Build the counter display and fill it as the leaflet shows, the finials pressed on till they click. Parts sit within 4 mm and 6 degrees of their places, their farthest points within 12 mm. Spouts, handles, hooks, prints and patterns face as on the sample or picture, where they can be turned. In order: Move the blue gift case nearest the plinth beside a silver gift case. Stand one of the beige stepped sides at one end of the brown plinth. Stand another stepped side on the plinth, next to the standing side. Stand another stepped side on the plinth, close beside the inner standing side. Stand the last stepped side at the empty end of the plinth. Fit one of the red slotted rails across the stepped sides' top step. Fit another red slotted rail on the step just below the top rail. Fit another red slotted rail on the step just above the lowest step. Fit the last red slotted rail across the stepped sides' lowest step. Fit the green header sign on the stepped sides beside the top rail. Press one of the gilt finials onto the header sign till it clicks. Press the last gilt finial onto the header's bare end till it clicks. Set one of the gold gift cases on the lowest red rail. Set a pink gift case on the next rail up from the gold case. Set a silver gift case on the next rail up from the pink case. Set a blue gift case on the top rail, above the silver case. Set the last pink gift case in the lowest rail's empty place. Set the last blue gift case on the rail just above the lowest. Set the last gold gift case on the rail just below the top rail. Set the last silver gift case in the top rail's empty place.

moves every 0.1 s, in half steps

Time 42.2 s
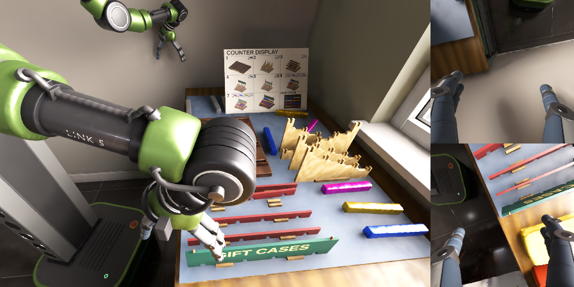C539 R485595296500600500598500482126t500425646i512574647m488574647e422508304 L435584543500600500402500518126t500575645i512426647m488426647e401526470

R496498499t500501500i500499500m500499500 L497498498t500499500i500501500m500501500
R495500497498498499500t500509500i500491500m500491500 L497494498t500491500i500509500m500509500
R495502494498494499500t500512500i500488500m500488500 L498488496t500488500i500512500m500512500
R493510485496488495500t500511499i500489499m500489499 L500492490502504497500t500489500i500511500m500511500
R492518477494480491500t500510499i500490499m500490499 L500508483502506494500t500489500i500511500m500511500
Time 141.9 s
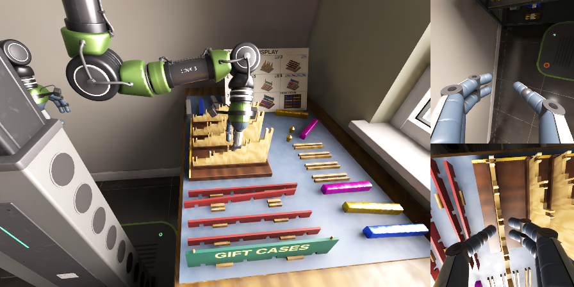C539 R514597373493599514493485599020t500481646i512518647m488518646e432542367 L352601416506590543512542410036t500527646i512474647m488474647e331537323

R500470497e500466500 L498470499e500466500
R498484499 L498484499
hold
hold
hold
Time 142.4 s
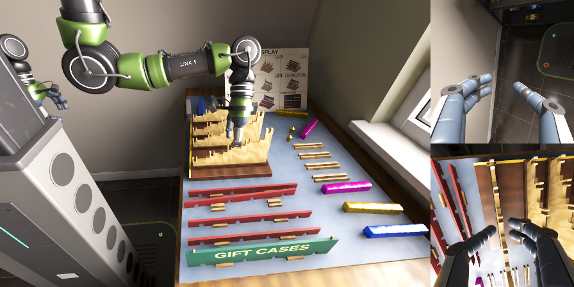C539 R514594373493599514493485599020t500481646i512518647m488518646e432538367 L352598416506590543512542410036t500527646i512474647m488474647e332532323

R500488500500498500500
R499478504
R498464513499490502500
R497454528496482502500
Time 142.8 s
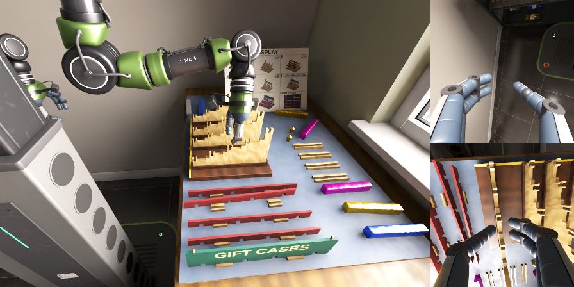C539 R514590374492599513490486599020t500481646i512518647m488518646e432538367 L352598416506590543512542410036t500527646i512474647m488474647e332532323

R493444544495472504500
R491440557493464503500
R486442564492458501500
R484446567494454498500
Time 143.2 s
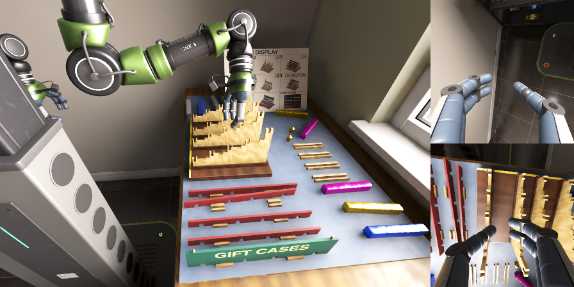C539 R512581383489599507471490595020t500481646i512518647m488518646e434538365 L352598416506590543512542410036t500527646i512474647m488474647e332532323

R480452567495454497500
R475456566497452493500
R474460565496452492500
R472460566497452490500
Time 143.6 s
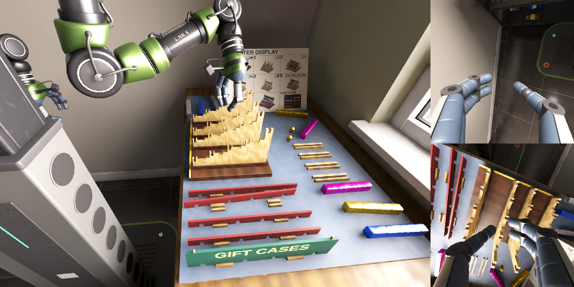C539 R508574394492600502446494584020t500481646i512518647m488518646e434538361 L352598416506590543512542410036t500527646i512474647m488474647e332532323

R474462567498454489500
R474464567500456490500
R477470560501460491500
R481474550501464491500
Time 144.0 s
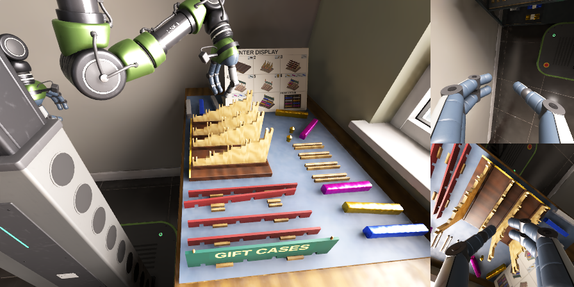C539 R504568404497600499427498569020t500481646i512518647m488518646e436538358 L351598416506590543512542410036t500527646i512474647m488474647e332532323

R486482537502472494500
R490486525501482496500
R494492513501490498500
hold
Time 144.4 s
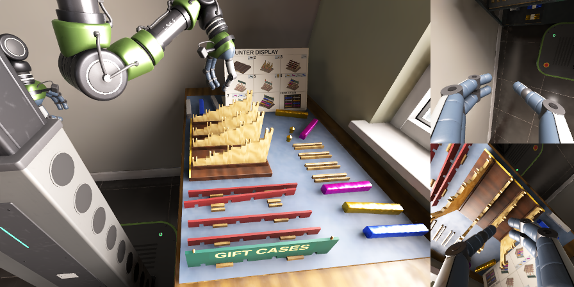C539 R503566408500600499421500561020t500481646i512518647m488518646e436538357 L351598416506590543512542410036t500527646i512474647m488474647e332532323

hold
hold
B500500499
B497502491
B492504477
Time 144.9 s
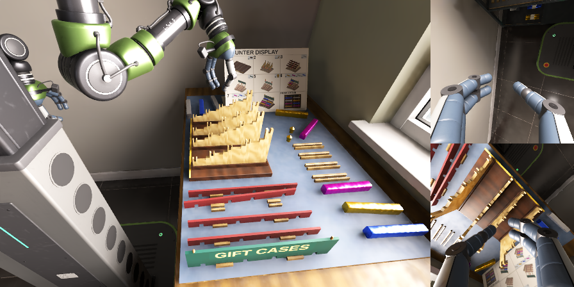C539 R503566407500600500421500561020t500481646i512518647m488518646e436538356 L352598416507590543511542410036t500527646i512474647m488474647e331532323

B486507460
B481509446
B477511435
B476512431
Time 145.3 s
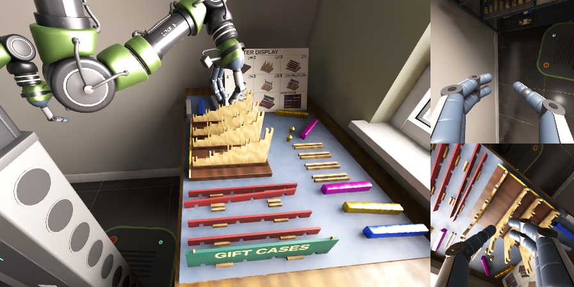C539 R508566388500600500429500570020t500481646i512518647m488518646e434538342 L359598414512590542500542409036t500527646i512474647m488474647e326532325

B476513431
B478512436
B481510444
B486507457
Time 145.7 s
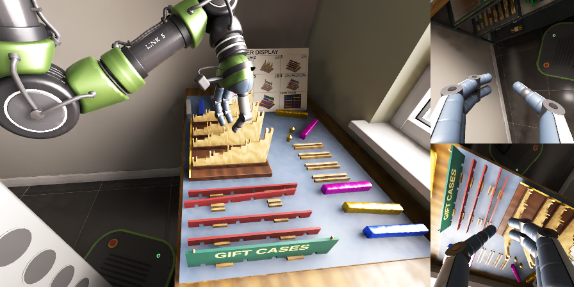C539 R509566353500600500444500583020t500481646i512518647m488518646e429538325 L368598409520590539482542411036t500527646i512474647m488474647e319532329

B491504474
B496501488
B497499488
B493498474
